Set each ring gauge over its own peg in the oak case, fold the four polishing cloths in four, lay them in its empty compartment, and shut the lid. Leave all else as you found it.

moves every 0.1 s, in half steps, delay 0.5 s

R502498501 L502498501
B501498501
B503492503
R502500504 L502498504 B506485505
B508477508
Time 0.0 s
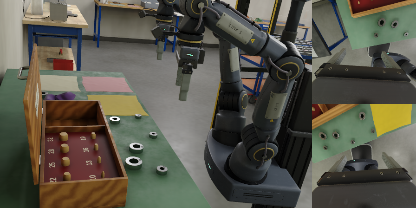C521 R513577571500600500499500600110e581544599 L527573457500600500499500600110e597546470

B511470510
B514463513
B517456515
B518452516
B520447518
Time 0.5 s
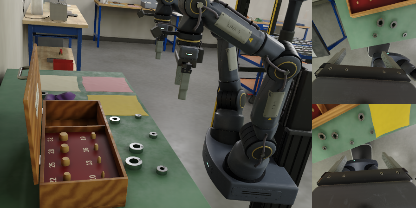C521 R511577574500600500498500600110e579544601 L526573460500600500498500600110e596546474

B522442520
B524439521
B525436523
B525435523
B525434523
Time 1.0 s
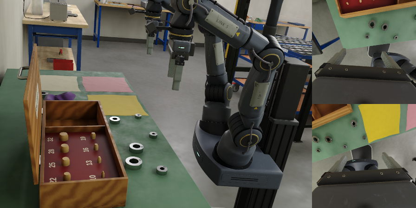C521 R501577591500600500492500600110e568544621 L522573478500600500492500600110e592546494

B525436522
B525437522
B523440521
B522442520
B521445519
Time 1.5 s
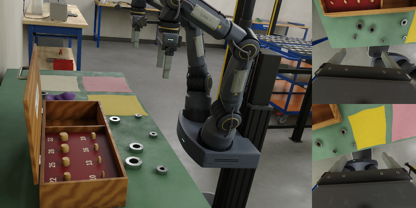C521 R483577614500600500484500599110e549544649 L514573504500600500484500599110e582546525

B518452516
B516457515
B514464513
B511470510
B508477508
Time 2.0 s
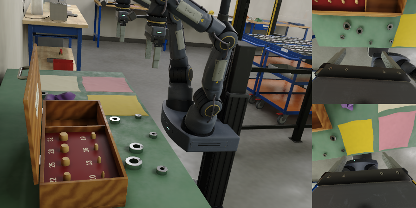C521 R466577634500600500477500597110e527544677 L505573526500600500477500597110e570546555

B506484506
B503493503
hold
hold
hold
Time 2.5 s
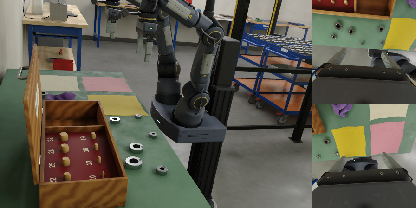C521 R453577648500600500472500596110e511544693 L497573542500600500472500596110e561546575

hold
hold
hold
R496498499499500502500 L492498504499500502500
R488498497498500503497 L482498509
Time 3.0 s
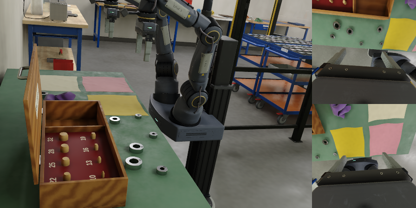C521 R451577650500600500470500596110e508544696 L497573545500600500470500596110e560546578

R482500495499500504500 L475498512499498504500
R478500493499502504495 L470498511499498504496
R475498490498502506500 L465498512498500506500
R469500489497502508500 L460500516498498506493
R465506488497502508500 L454498517498498506500
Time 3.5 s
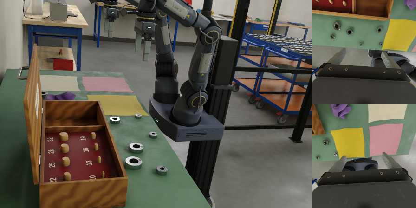C521 R450576650499600500470500596110e508544696 L495573545500600500470500596110e559546578

R461512486497502508495 L449498518497498508500
R459518486498500511500 L446500519497498508500
R457522485498500511496 L442500521497498508494
R455526484498502511500 L438506523497498508500
R452528482497502512497 L436514522496498509497
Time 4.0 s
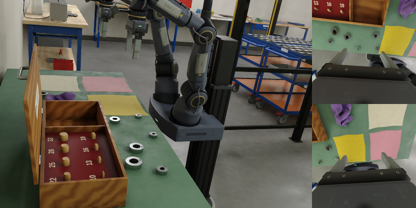C521 R442577646494600498472500596105e504546692 L485573548495600499469500595103e554547577

R450532481497502512500 L434520522498496511500
R449536479497502512496 L430524525498496511497
R449540479497502512500 L428530524496498509500
R450542481497502512497 L430534525495498511496
R449544479497502512500 L426540527497498512500
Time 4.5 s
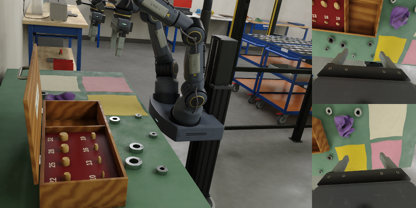C521 R430583641485599496473500596093e500549687 L468575553488599496467500594094e544549577

R449544479497502512496 L427544525497498512497
R450548481497502512500 L425548524495498511500
R452548482497502512500 L425548524496496509497
R454548483497502512500 L427550525496496509500
R455548484498502511495 L430552525495498511497
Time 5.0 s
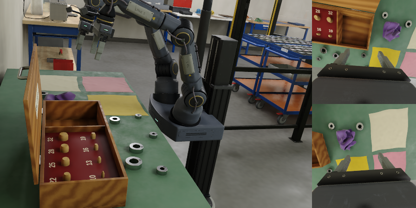C521 R415594635474596494475499597086e494553683 L448583559479598492464500593087e534551578

R460546485496502509500 L434554522495498511500
R462544484496502509500 L436554522498498511497
R466544486499502509500 L436554522498498511500
R469542489499500509496 L440552520497498508497
R472540491497500508500 L446552519497498508500
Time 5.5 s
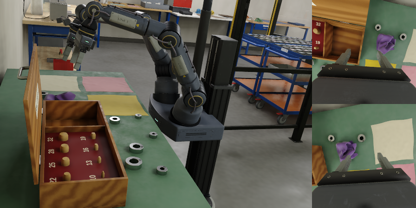C521 R401608630464593492477500597077e488558677 L427597566471595488462500592078e522556581

R477536491498502506500 L450550519497498508500
R483532493 L455546516495498507500
R486530495499500504500 L459544513495498507497
R492528497 L462540513498498506500
R500522500 L469534513498498506500
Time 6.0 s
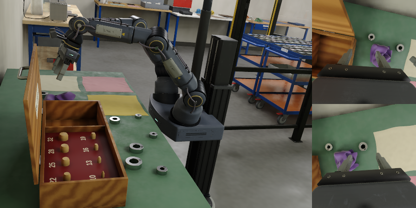C521 R390621625457590491478500598073e483564673 L409613571464592484460500592072e510563584

R502518501 L473532511
R503514502 L480528508498500503500
L491522503
R502500501 L501516503
L503508502
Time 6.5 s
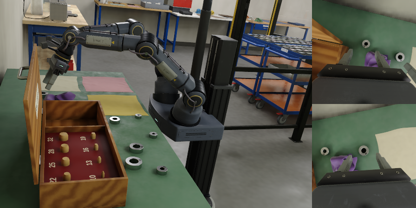C521 R386630623454588490479500598073e480569670 L397626575459589481458500591069e500571588

hold
L502498501
hold
hold
hold
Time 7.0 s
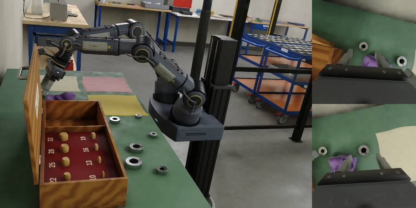C521 R386632623454588490479500598073e480569670 L393632576457588480458500591069e496575589

R503498502
R503496502 L503496502
R503496502
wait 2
R498506499 L498506499500500500497
R494514498500500500497 L495512497500500500496
R488520497 L492520494
R485524497 L488526492
R483532496 L484532491
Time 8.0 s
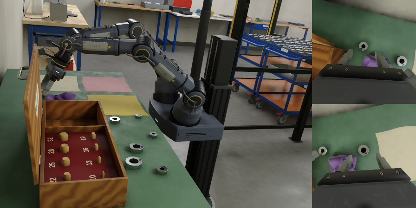C521 R386632624454588490479500598073e480569670 L393632576457588480458500591069e497575589

R482534495499500502497 L484536491502500501496
R483538493 L484536491
R485538494 L486536493
R489538498 L489538495
R491534499 L493536495
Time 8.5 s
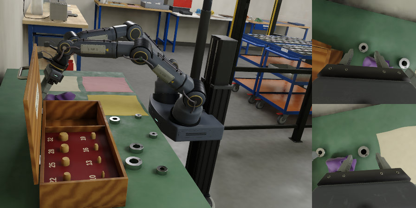C521 R384637623454588491479500598070e477572668 L391637575458588480458500591065e494579589

R498530499 L498530499
R502528501 L502526501
R502520501 L503520502
R501514503 L504516501
R502508501
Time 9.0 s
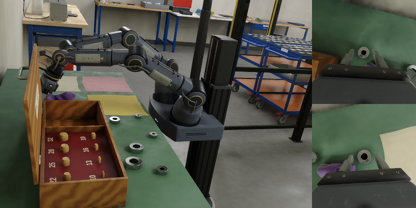C521 R379646621454588490479500598067e473580666 L386646572457588481458499591061e489587588

R503502502 L502500501
hold
hold
R502498501500500500473 L502498501500500500472
hold
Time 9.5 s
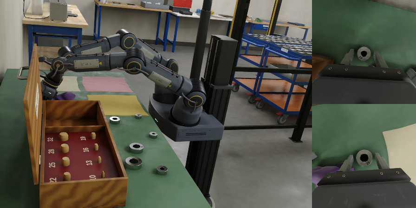C521 R378654621454588490479500598067e471582665 L386655572457588481458499591061e488589588

hold
hold
hold
hold
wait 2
R502488501 L504486501500500500490
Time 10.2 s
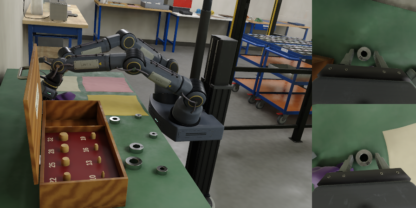C521 R378655621454588490479500598066e471582665 L385655572457588481458499591055e488589588

R502478501 L504472501
R502464501 L502456501
R502454501 L502446501
R502444501 L502436501
R504442501 L505430503
R508440503 L513426506
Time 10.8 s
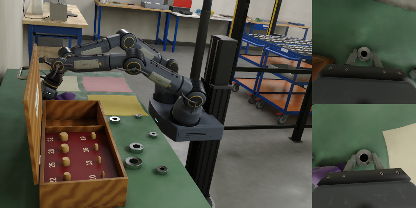C521 R378654621454588490479500598049e471582665 L386654572458588481458500591041e488589588

R511438502 L522426507
R514438505 L532426510
R518442505 L541430511
R522448507 L549438514e541450489
R524454507 L555444516
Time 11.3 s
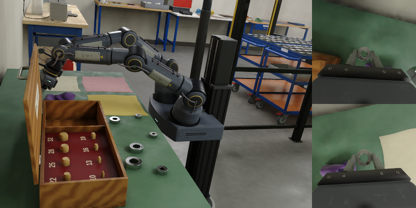C521 R378642621454588490479500598049e473579667 L386639572457588481458499591040e489586589

R529464500500498500500 L562456509
R533474494 L568468500500502500500
R536484486500494500500 L574482490
R540492481500492500500e525482493 L582492483500504500500
R542498473500492500500e524484490 L586498477
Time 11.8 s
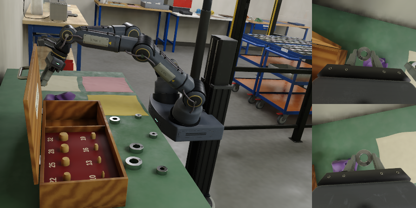C521 R382627622454588490479500598049e476573669 L394621575457588481458499591040e498573589

R544498467500492500500e520488492 L589498473501504498500
R542498463500490500500e518490491 L587498468501506498500
R542496461500488500500e517492490 L589496462500506500500
R542496461498488499500e515496489 L586496459500504500500
R541498458498488499500e513500487 L585498457498504499500
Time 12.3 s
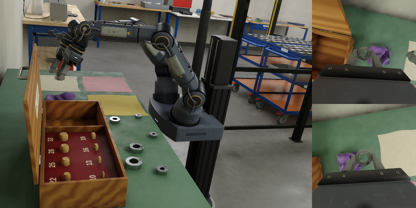C521 R391621619454588488475500597049e483566670 L413614574456588481459500591040e518558584

R537498457500488500500 L578498457498506499500
R533498459500488500500 L571498456501506498500
R530496460499490502500 L564498459501504498500
R524498461499490502500 L558496462500504500500
R519498465500492500500 L548496465500504500500
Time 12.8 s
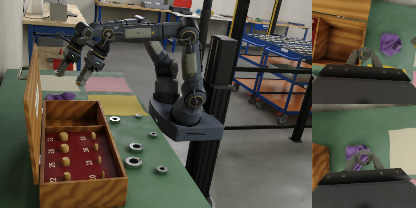C521 R402621609456588484466500594049e489563667 L438614564455588484464499593040e541549578

R512498472500492500500 L538498470498504499500
R509496477 L525498474
R507498483498496499500 L514496480500502500500
R506496492 L505498489
hold
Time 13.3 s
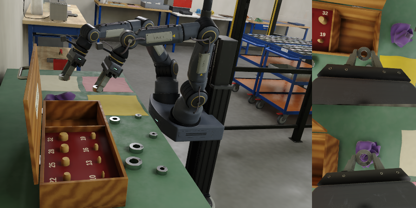C521 R411621597458588479456500590049e492564663 L457614552455588486468499595040e558547578

hold
hold
hold
hold
L499496504
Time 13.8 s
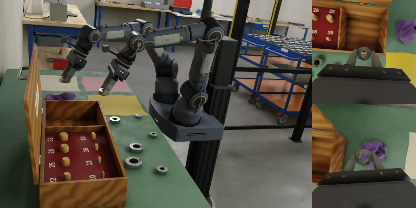C521 R413621591459588477452500588049e491566660 L462614545455588487471499596040e562546578

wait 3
B500502500
B500507500
B500514500
B500523500
B500531500
B500536500
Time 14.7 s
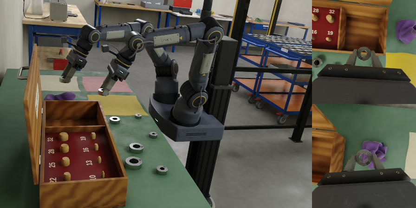C521 R413621591459588477452501588049e491566661 L462614545455588487471499596040e561546578

B500543500
B501550500
B501554500
B500560500
B500564500
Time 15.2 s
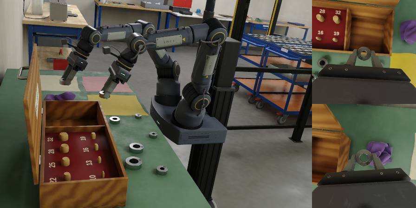C521 R416621581459588477452501588049e494566651 L465614536455588487471499596040e564546569

B500565500
B500568500
B500570500
B500571500
B500569500
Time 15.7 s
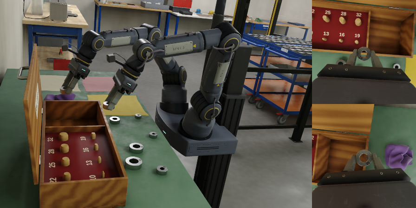C521 R423621555459588477452501588049e502566624 L473614509455588487471499596040e572546542

B501569500
B501566500
B500564500
B500560500
B500554501
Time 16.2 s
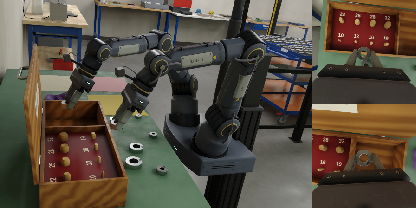C521 R435621518459588477452500588049e513566588 L484614473455588487471499596040e583546506

B500550500
B500543500
B500537500
B500530500
B500522500
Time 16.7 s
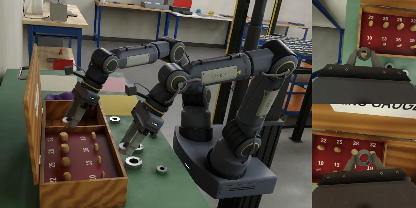C521 R445621484459588477452500588049e524566554 L495614438455588487471499596040e594546472

B500514500
B500507500
hold
hold
hold
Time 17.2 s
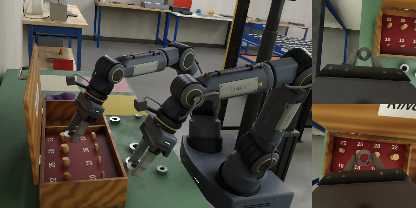C521 R451621463459588477452500588049e530566532 L501614418455588487471499596040e600546450

hold
R497502501
R493508500
R488516499
R487520498
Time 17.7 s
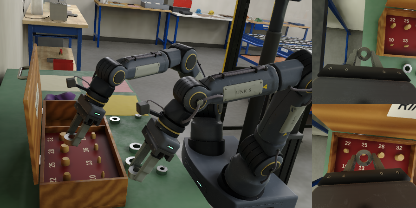C521 R453621459459588477452501588049e532566529 L502614413455588487471499596040e602546446

R485522497499500502500
R485522497
R489522498
R493520500
R497516501
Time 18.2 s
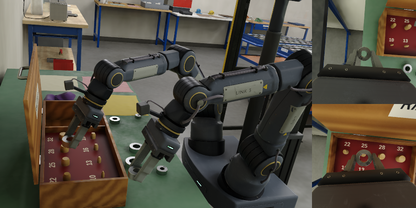C521 R451624458459588477452500588049e530568528 L502614413455588487471499596040e602546446

R499510502
R501504503
hold
hold
hold
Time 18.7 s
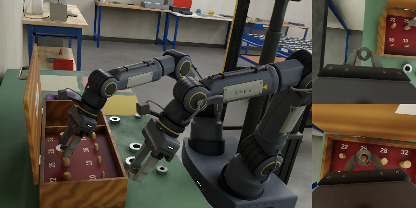C521 R448630457459588477452500588049e527572526 L502614413455588487471499596040e602546446

R504496501
R508496498
R511500495
R508502496
R506504499
R502506501
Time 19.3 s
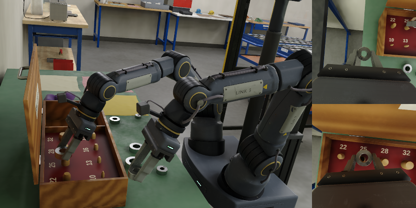C521 R447632456459588477452500588049e527573525 L502614413455588487471499596040e602546446

R502508501
R502510501
R503510502
R501512503
R499512502 L501498503
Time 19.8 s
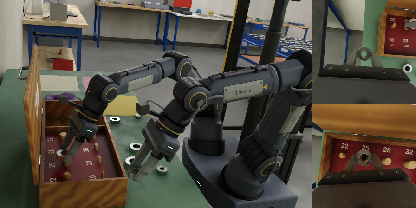C521 R449633455459588477452500588049e528573524 L502614413455588487471499596040e602546446

R501508503
R499504502
R499502502
hold
hold
